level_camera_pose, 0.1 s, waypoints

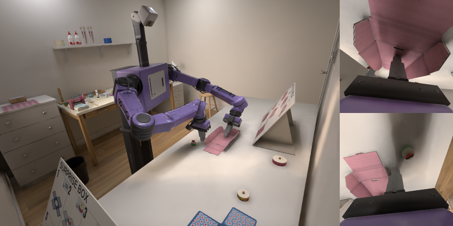R 144 518 852, 12 98 14, -75 0 66, 0. L 289 532 890, -49 79 -38, 74 14 -66, 0. Camera 552, -3 37 93, 100 9 0
R536630463512598514425500566000 L572633472451579462574514434000

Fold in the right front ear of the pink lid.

R541632458512598514425500566000 L572635472452579462574513434000
